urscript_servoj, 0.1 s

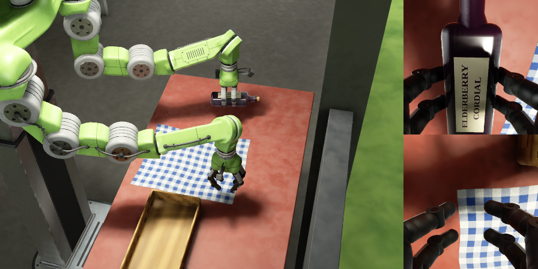R joints -20 28 33 40 136 126 -25, 601 -12 859, 0 0 -100, -100 0 0, 30, tips 18 -23 147, 18 23 146, -18 23 146, -18 -23 147. L joints 22 -3 69 38 132 131 -148, 515 374 874, 1 0 -100, 20 -98 0, 48, tips 18 31 146, 18 -32 146, -18 -32 146, -18 32 146. Torso joints 701. Base. Camera 885 -1092 2241, -22 66 -72, 96 27 -4
servoj([-0.3413, 0.4875, 0.5813, 0.6945, 2.3679, 2.1951, -0.4310]) # right
rq_move(194) # right
set_thumb([0.018, -0.023, 0.147]) # right
set_index([0.018, 0.023, 0.146]) # right
set_middle([-0.018, 0.023, 0.146]) # right
set_ring([-0.018, -0.023, 0.147]) # right
servoj([0.3870, -0.0481, 1.2086, 0.6651, 2.3115, 2.2888, -2.5876]) # left
rq_move(159) # left
set_thumb([0.018, 0.031, 0.146]) # left
set_index([0.018, -0.032, 0.146]) # left
set_middle([-0.018, -0.032, 0.146]) # left
set_ring([-0.018, 0.032, 0.146]) # left
set_torso([0.701])
set_base([0.000, 0.000, 0.0000])

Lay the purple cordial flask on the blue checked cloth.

servoj([-0.3419, 0.4870, 0.5810, 0.6956, 2.3683, 2.1941, -0.4300]) # right
set_index([0.018, 0.023, 0.147]) # right
set_middle([-0.018, 0.023, 0.147]) # right
servoj([0.3298, -0.1260, 1.2640, 0.7318, 2.2562, 2.3684, -2.4190]) # left
rq_move(188) # left
set_thumb([0.018, 0.009, 0.139]) # left
set_index([0.018, 0.004, 0.132]) # left
set_middle([-0.018, 0.004, 0.132]) # left
set_ring([-0.018, -0.004, 0.132]) # left
set_base([0.000, 0.000, -0.0001])
